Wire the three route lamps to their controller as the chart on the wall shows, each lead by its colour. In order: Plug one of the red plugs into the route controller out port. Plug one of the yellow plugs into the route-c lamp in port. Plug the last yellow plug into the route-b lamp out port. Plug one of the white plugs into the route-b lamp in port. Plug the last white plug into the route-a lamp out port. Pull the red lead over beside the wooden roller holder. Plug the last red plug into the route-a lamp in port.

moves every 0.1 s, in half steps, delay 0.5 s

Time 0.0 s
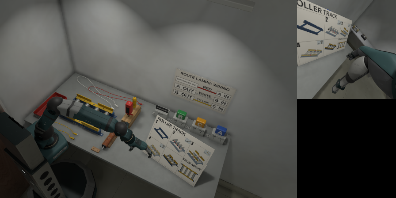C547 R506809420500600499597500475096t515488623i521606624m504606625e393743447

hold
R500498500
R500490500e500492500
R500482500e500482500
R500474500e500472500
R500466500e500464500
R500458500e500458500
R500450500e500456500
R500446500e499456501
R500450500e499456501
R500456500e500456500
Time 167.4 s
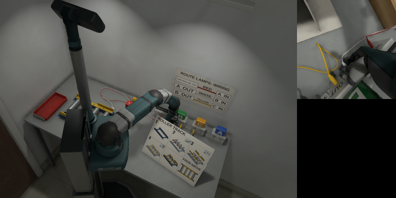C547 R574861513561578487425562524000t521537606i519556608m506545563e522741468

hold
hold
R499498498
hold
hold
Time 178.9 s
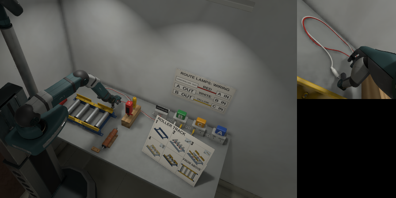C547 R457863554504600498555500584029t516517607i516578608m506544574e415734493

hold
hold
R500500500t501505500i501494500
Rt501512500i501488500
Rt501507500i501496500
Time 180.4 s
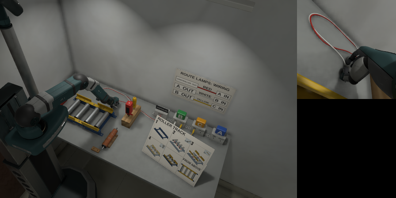C547 R454870557503600498553500585002t518535603i519560603m506544571e414742494

Rm500500502
R497500498m500500501
R496500495
R502500494
R508500493
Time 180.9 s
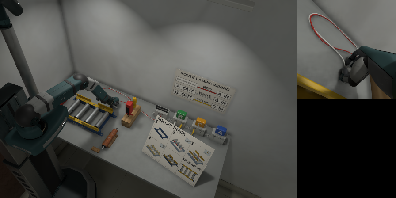C547 R454870557503600498553500585009t518530606i518564607m506543573e414742494

R506500495
hold
R501500498
hold
hold
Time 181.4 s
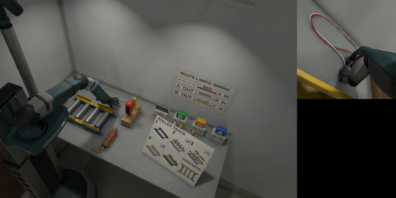C547 R454870556503600498553500585011t518529607i517565608m506544574e414742494

hold
R500502500t500505500i501495500
hold
Ri501495500
Ri500496501
Rt500501500i500496501
Rt500502500i500495501
R500504497t500499499i500499499
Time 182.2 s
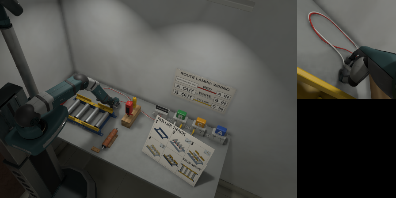C547 R455870556504600498553500585009t518530607i518564608m506544574e414742493

R500504497t500501498i500498498m500500498
Rt501504497i501497497m500500497
Ri501496498m500500497
Rt501505498i501495499m500500497
Rt500505498m500500497
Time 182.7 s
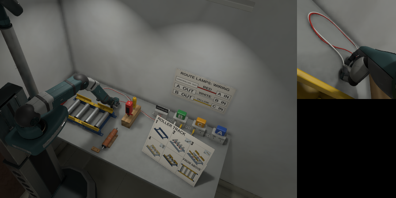C547 R455870556504600498553500585002t518534607i518558608m506544574e414742493

Rm500500497
Rm500500497
Rt500506498m500500497
R500500500
R500492500m500500497
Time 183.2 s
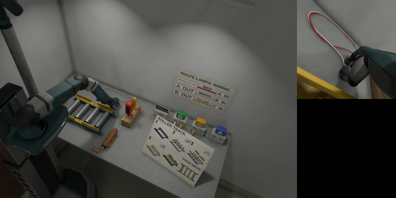C547 R455870555504600498553500585001t518534605i519557607m507544571e414742493

R500482500
R502466504
R502458504t501505498i501494497m500501499
R504462505
R502472504500498500500
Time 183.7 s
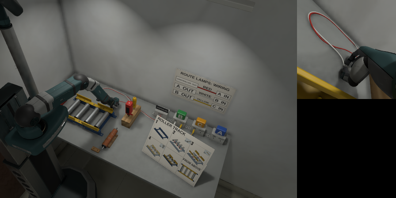C547 R455870555504600498553500585000t518535606i519556607m507544566e414742493

R500484503
hold
R500500500500500500500
R500500500
R502498501t501507497i501494497
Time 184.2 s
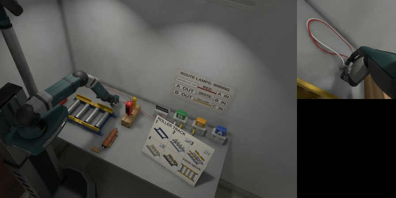C547 R455862556504600498553500585001t518535606i519556608m507545563e414735493

R504490511496496499500t502511494i502490494
R509482519491490498500t502512493i502489493
R515472531485482497500t502513494i501488493
R518464540480478497500t502512494
R520458547478476499500
R522454548478474499500
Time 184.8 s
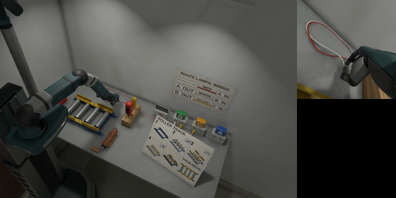C547 R456860557504600498553500585001t518535606i519556608m507545563e414733493

R520456547480474497500
R518460540482476497500
R513468532487482498500
R511478523491488498500
R504488511496494499500
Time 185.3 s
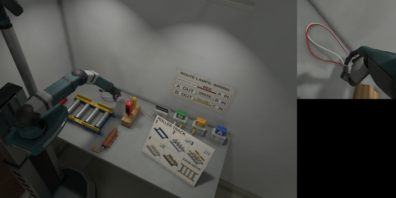C547 R460853565507598484539512591000t518536606i522556608m507545563e413734494

hold
R500498500500500500500t503512494i500487492
R500500500
hold
Ri503488493
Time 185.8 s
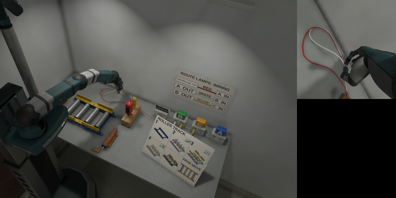C547 R464844574513595472521525595000t518536606i522556608m507545563e412745495

hold
B502500500
B509500500
B521500500
B535500500
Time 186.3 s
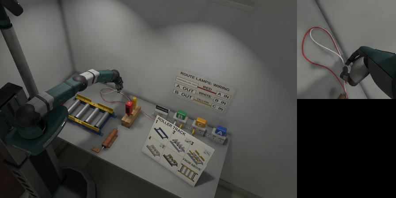C547 R464843575513595472520525595000t519536606i519556608m507545563e412747495

B547500500
B556500500
B562500501
B564500501
B563500500
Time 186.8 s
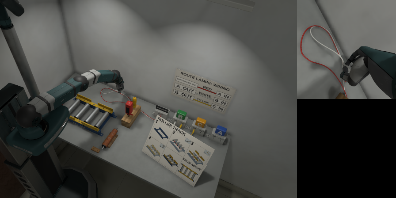C547 R468843573513595472520525595000t519536606i519556608m507545563e415746493

B559500500
B551500500
B541500500
Rt501511495i503488492 B529500500
B516500500
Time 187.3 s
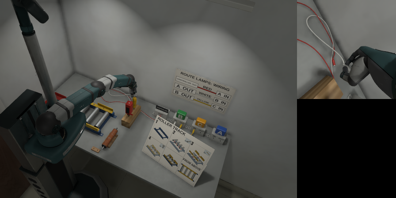C547 R495843563513595472520525595000t519536606i519556608m507545563e443746483

hold
hold
hold
hold
hold
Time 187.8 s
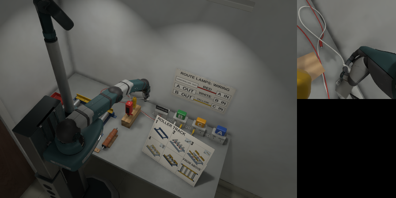C547 R519843554513595472520525595000t519536606i519556608m507545563e466746475

hold
R498500499
R503504492497494498500
R507508488495486496500
R510514480492480494500
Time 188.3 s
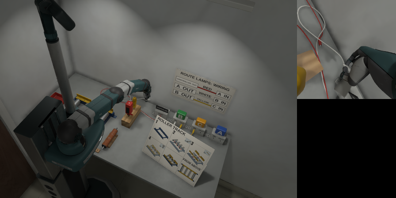C547 R520843554513595472520525595000t519536606i519556608m507545563e467746474

R512518474489474492500
R511520468486470492500
R508518466485468494500
R504516464482468497500
R501514461482466497500
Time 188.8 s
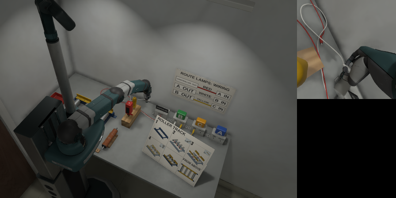C547 R520844553516594471516527595000t519536606i519556608m507545563e467747474

R498514459481466499500
R495512459483468500500
R495510456483468500500
R495508456484466501500
R498506459483466503500
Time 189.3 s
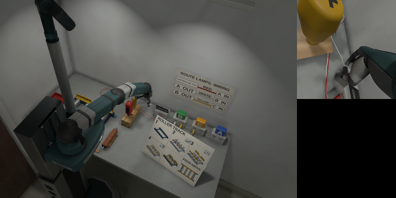C547 R523849543531588465490540591000t519536606i519556608m507545563e469747473

R502502460483466503500
R504492464485466504500
R505480466486468505500
R507468470486466505500
R509464472486466505500
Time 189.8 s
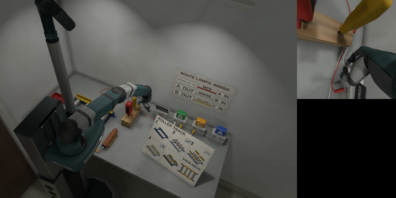C547 R523852534542583463466552579000t519536606i519556608m507545563e470743472

R513464472489466504500
R515470473492466504500
R516478475492466504500
R517486477494470505500t500511495i503487491
R514492481495478504500
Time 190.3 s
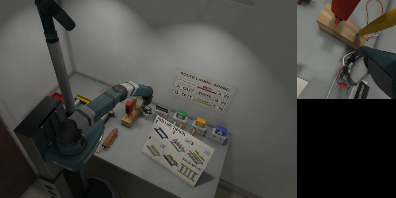C547 R524848524550580467443560557000t519536606i519556608m507545563e472738471

R512496487499484502500
hold
hold
hold
B503500500
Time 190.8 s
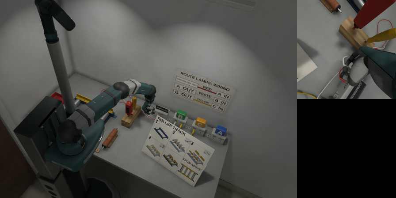C547 R528841518556580478427560532000t519536606i519556608m507545563e475731469

B512500500
R501500498 B525500500
B538500501
B549500501
B557500501
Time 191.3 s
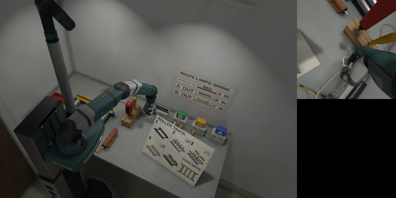C547 R530841517557580481425560526000t518536606i519556608m507545563e476731468

B562500501
B565500501
B564500501
B561500501
B553500501
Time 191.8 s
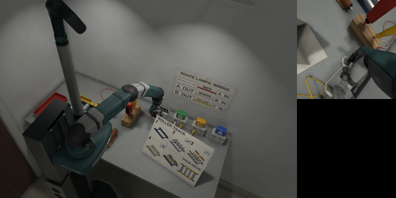C547 R543841512557580481425560526000t518536606i519556608m507545563e489730463

B544500501
B532500500
B519500500
hold
hold
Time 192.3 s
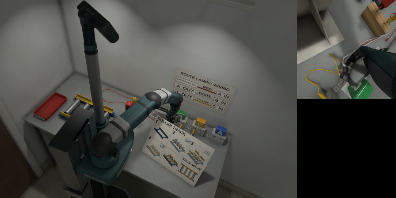C547 R574841501557580481424560526000t518536606i519556608m507545563e520731452

hold
hold
hold
hold
R500498497 B501500502
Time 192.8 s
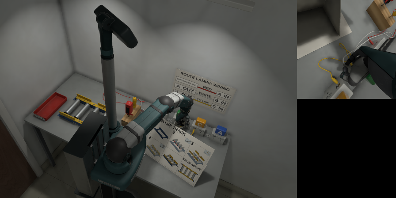C547 R588841496557580481424560525000t518536606i519556608m507545563e534731447

R500500497 B502500504
R498500496500502500500 B504500506
B505500507
R496498495500502500500 B506500510
R496500492500502500500 B507500512
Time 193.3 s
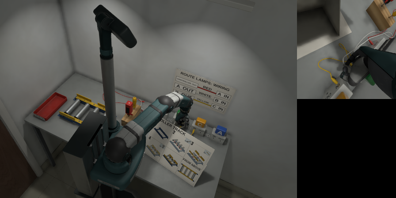C547 R588841496557580481424560525000t518536606i519556608m507545563e534731447

R497500490500504500500 B508500513
R499500489500504500500 B509500514
R499500486500506500500 B511500516
R498498483500506500500 B512500518
R500500482500506500500 B512500520
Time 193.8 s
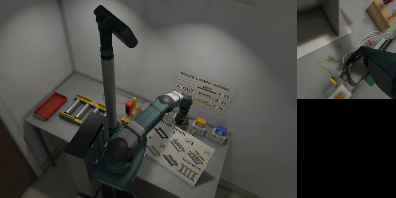C547 R587841497557580482424560525000t518536606i519556608m507545563e534729447

R501500480500506500500 B513500521
R500500479500508500500 B514500522
R503498476500508500500 B515500523
R505500474500508500500 B515500524
R504500473500508500500 B515500524
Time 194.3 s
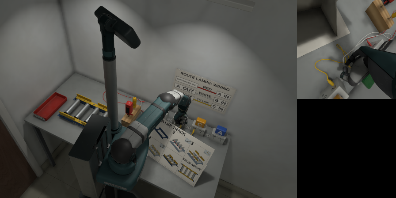C547 R585841498558580483424560524000t518536606i519556608m507545563e536726449

R506498472499510501500 B516500525
R508498471499510501500 B516500525
R507500469500510500500 B516500526
R506500471500510500500 B516500525
R507500471500510500500 B517500525
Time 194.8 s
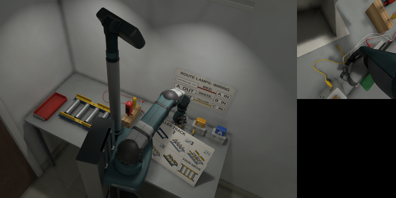C547 R583841500558580484424560523000t518536606i519556608m507545563e540723450

R510500468500510500500 B516500525
R511500469500508500500 B515500525
R508498471500508500500 B515500524
R508498470500510500500 B515500523
R511500470500510500500t500510496i503486490 B514500522
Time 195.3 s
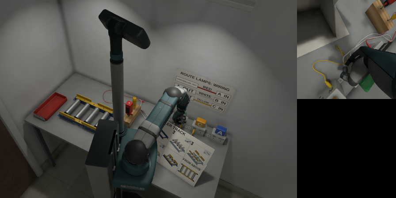C547 R583841500558580483423560523000t518536606i519556608m507545563e544719452

R513500472500510500500 B514500521
R509500473500508500500 B513500519
R510500475500508500500 B512500518
R511500477498508501500 B510500516
R510498478498508501500 B510500515
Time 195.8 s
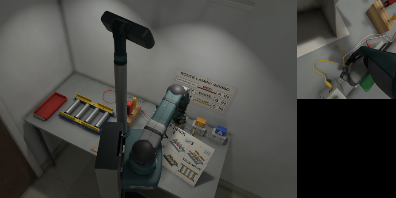C547 R583841499558580484423560522000t518536606i519556608m507545563e549715454

R509498479500506500500 B509500513
R510500481500506500500 B508500512
R511500483500506500500 B506500510
R509500486500504500500 B505500508
R510500488500504500500 B504500505
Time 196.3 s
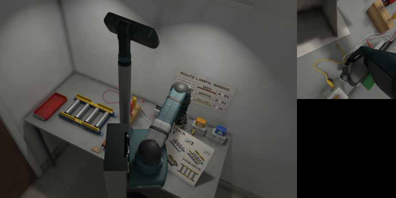C547 R584841498558580483424560523000t518535607i519556608m507545563e553712455

R510500488500504500500 B503500503
R509498491
R506498495500502500500
R505498497
R505500497
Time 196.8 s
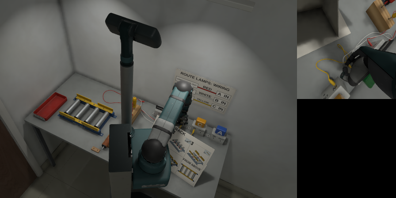C547 R586841497558580482424560524000t518535607i519556608m507545563e556711456

hold
hold
hold
hold
hold
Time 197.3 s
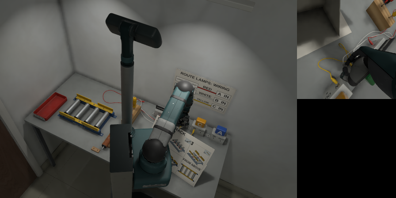C547 R588841496557580481424560525000t518535607i519556608m507545563e558710455

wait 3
R520502490
R542506481502502499500
R567510468502504499500
R583514460502504499500
R593516454502504499500
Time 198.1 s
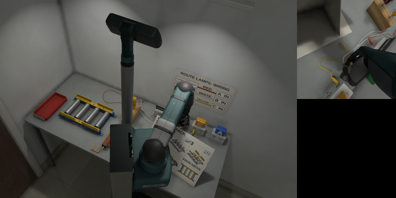C547 R588841496557580481424560525000t518535607i519556608m507545563e558710455

R598514454504504498500
R600516450503504496500
R599520451501504497500
R592522455502506499500
R580526459502508499500
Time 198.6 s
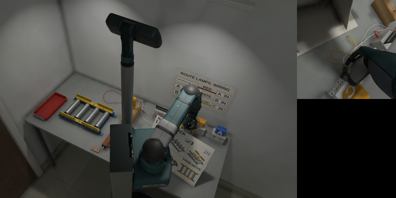C547 R604844488557580480425560528000t518535607i519556608m507545563e566712452

R560524467502508499500
R541518474500508500500
R520510487
hold
hold
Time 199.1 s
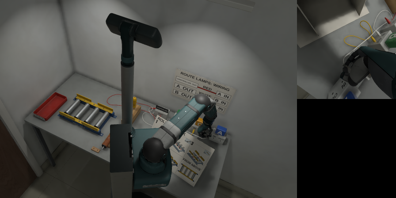C547 R629849476557579479428561532000t518535607i519556608m507545563e580720443

hold
R509502495501500497500
R520504492
R530508489501498497500
R537512485501498497500
R542518485503498496500
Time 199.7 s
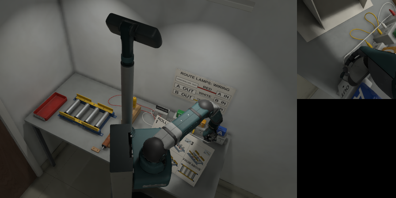C547 R636852472556579476429561535000t518535607i519556608m507545563e585726439

R542522485503500496500
R537526490503500496500
R529526494
R519522497
R512514501t501513493i502488493
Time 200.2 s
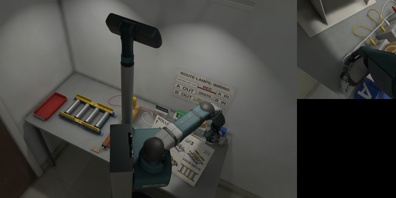C547 R642854470558578478430562535000t518535607i519556608m507545563e587729437

R508508507
R505502511500498500500
R505500509
R505500509
R504500507502498499500
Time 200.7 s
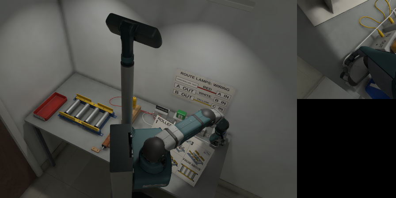C547 R650860468559577478431563536000t518535607i519556608m507545563e590740434

R503500505
R503500505
R504500507
R505498509
R505498509500498500500
